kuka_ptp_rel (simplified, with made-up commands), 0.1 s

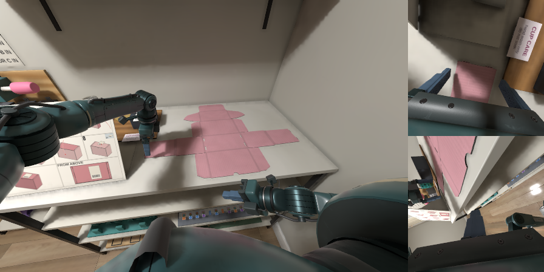R joints -21 76 -28 142 -163 21 -61, 299 -156 830, 53 63 -57, -37 -44 -82, 0. L joints 93 4 -114 47 101 -81 124, 600 96 861, 1 17 -98, 99 -13 -1, 110. Torso joints 355. Base. Head -15 41. Camera 111 -22 1291, 72 -20 -66, -27 -96 0

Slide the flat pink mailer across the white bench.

L: PTP_REL {A1 -0.93, A2 -0.38, A3 -0.01, A4 -0.83, A5 -0.41, A6 0.49, A7 -0.20}
